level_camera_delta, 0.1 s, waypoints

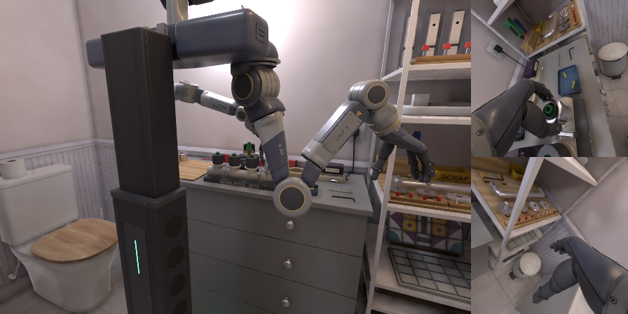R 425 200 603, -1 100 0, 100 1 2, 96, tips 15 -12 123, 21 106 124, 4 106 125, -13 107 122, -28 104 102. L 155 260 1023, 1 100 0, -100 1 -6, 52, tips 16 -10 124, 24 -77 126, 6 -77 125, -10 -43 55, -22 -42 51. Base. Camera 388, 0 24 97, 100 1 0

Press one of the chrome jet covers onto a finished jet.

R501501500 L499505501500500501484t504444478i497529491m499527489r500501501l501500500 B500500500
